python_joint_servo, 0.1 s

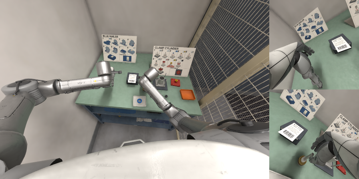R joints 20 14 -25 102 -5 -86 45, 636 -197 130, 0 0 -100, 97 -24 0, 26, tips 15 30 134, 25 72 135, 7 72 135, -11 43 71. L joints 59 42 -77 112 29 -79 88, 643 82 209, 0 0 -100, -100 0 0, 104, tips 9 10 133, 25 -112 135, 6 -113 135, -11 -113 131. Torso joints 867. Base. Camera 128 -11 755, 57 -9 -82, -16 -99 0
right.servo_j([0.345, 0.238, -0.436, 1.780, -0.083, -1.507, 0.780])
right.gripper.move(0.026)
right.move_thumb(0.015, 0.030, 0.134)
right.move_index(0.025, 0.072, 0.135)
right.move_middle(0.007, 0.072, 0.135)
right.move_ring(-0.011, 0.043, 0.071)
left.servo_j([1.029, 0.725, -1.336, 1.947, 0.499, -1.379, 1.533])
left.gripper.move(0.104)
left.move_thumb(0.009, 0.010, 0.133)
left.move_index(0.025, -0.112, 0.135)
left.move_middle(0.006, -0.113, 0.135)
left.move_ring(-0.011, -0.113, 0.131)
torso.move(0.867)
base.move(0.000, 0.000, 0.000)

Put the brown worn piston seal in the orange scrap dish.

right.servo_j([0.360, 0.239, -0.425, 1.810, -0.073, -1.550, 0.768])
right.move_index(0.025, 0.073, 0.136)
right.move_middle(0.007, 0.071, 0.135)
